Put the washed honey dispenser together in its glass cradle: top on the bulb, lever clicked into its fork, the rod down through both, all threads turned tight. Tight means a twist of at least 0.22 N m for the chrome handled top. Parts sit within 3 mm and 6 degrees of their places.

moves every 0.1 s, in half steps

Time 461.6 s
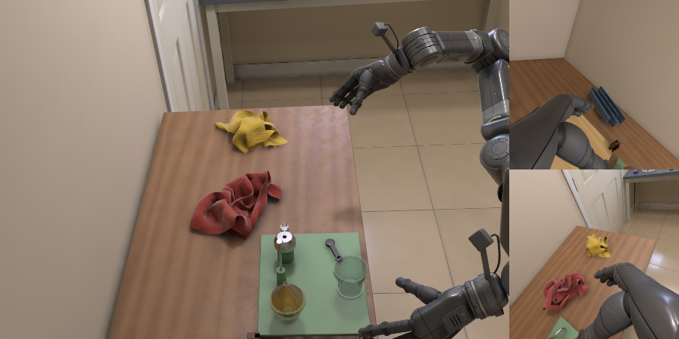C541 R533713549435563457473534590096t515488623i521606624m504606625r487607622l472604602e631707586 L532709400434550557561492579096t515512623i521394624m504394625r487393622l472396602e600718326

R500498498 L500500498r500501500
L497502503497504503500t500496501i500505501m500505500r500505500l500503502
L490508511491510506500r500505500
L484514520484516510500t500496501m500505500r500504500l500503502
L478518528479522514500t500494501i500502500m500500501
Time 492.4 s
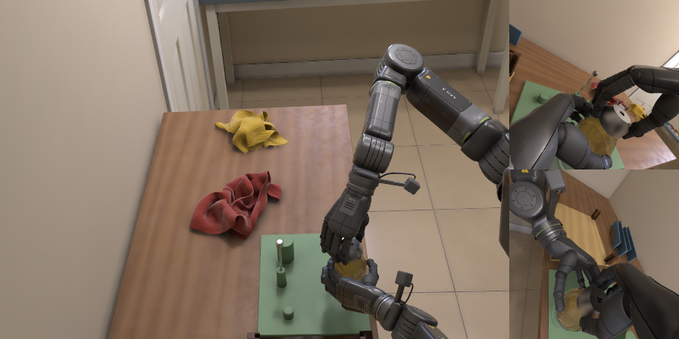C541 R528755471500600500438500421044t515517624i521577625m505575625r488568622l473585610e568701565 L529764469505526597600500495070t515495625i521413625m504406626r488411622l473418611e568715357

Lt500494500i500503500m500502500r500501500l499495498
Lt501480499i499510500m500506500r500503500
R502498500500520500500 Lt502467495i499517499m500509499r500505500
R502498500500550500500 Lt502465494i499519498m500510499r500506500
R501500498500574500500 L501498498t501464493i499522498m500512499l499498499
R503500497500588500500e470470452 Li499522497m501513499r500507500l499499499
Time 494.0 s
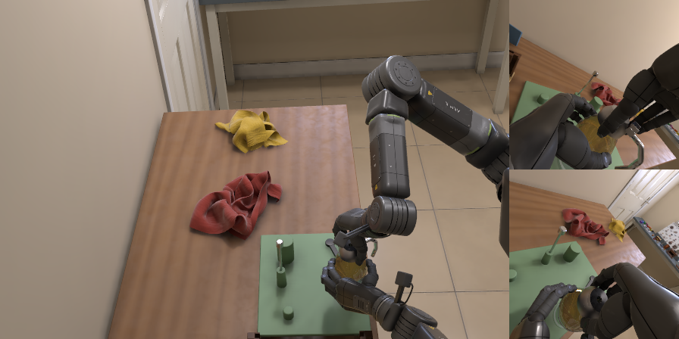C541 R528755471499600501459499591044t514517624i521576625m504575625r488568622l473585610e554681519 L528764469505525597600500495066t516492625i521415625m504408625r487412622l472415609e568715357

Lt500501500i500499500m500499500r500499500l500499500
R502498500498502500500 Lt500501500i500499500m500499500r500498500l500498500
Lt500501500i500498500m500498500r500498500l500497500
Lt500502500i500498500m500497500r500497500l500497500
R502496500e505494497 Lt500509500i500492500m500492500r500493500l501493499
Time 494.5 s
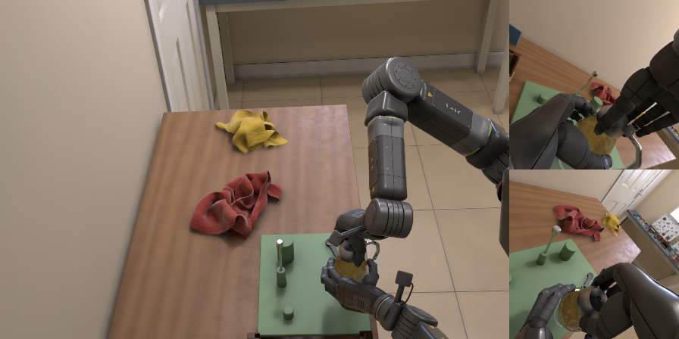C541 R529755471499600500463499593044t516516624i521576625m504575625r488568622l473585610e554681518 L529763469505526597600500495072t516495625i522412625m504405626r487409622l472412609e568715357

R502490500e511486495 L502498500t500508500l501493498
R502486500500486500500e518476500 Lt499505500m500497500r500497500
R502488500500456500500e521476519 Lm500502500l500496499
R502494501500426500500 Lm500504500
R503496503500408498500 Lt500499500m500505500
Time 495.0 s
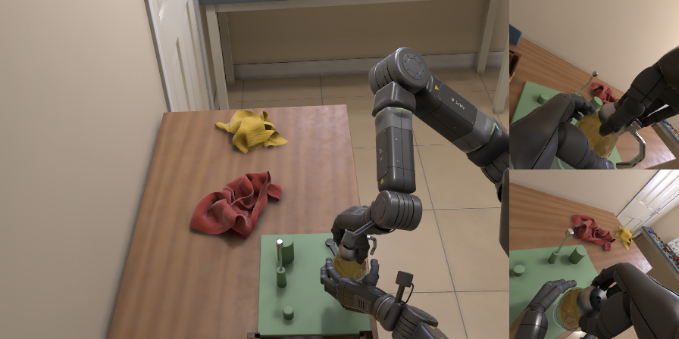C541 R529753471500600500438500578044t516516624i521576625m504574625r488568622l473585610e558677522 L529763469505525597600500495085t515503625i522405625m504401626r487403622l473404607e568715357

R503496503500400500500t501535490
R502496501500398500500
R502498501500396500500
R502498501500396500500
R500498502500400500500e531558600
